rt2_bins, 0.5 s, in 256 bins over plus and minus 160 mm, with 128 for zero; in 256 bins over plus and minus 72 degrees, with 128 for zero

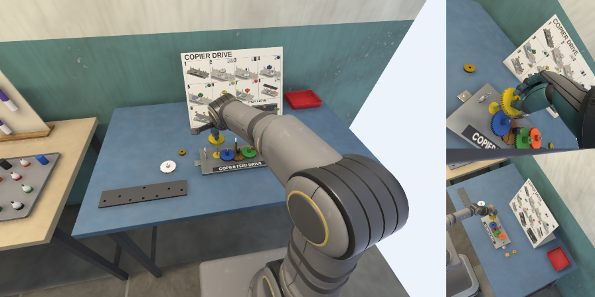R 507 91 117, 4 -2 -100, 100 1 4, 8, tips 13 30 104, 20 50 105, 5 51 106. Base. Head -9 47. Camera 19 146 573, 68 -11 -73, -16 -99 0

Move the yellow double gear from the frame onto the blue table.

0 50 146 103 128 128 127 255 128 131 127 127 127 127 128 126 127 128 128 128 128 128
